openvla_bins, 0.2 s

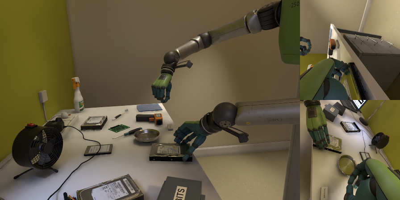R 68 15 951, 5 97 24, -54 23 -81, 0, tips 17 37 106, 19 52 108, 7 44 68, -10 41 61, -21 40 55. L 121 179 741, -58 79 21, -3 24 -97, 96, tips 13 10 124, 19 -105 124, 3 -105 125, -12 -98 122, -28 -98 105. Camera 373, -4 -97 -24

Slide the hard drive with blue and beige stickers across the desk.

128 128 128 128 128 128 0 128 128 128 128 128 128 128 128 128 128 128 128 128 128 128 141 126 134 128 128 128 224 128 128 128 128 128 128 128 128 128 128 128 128 128 128 128
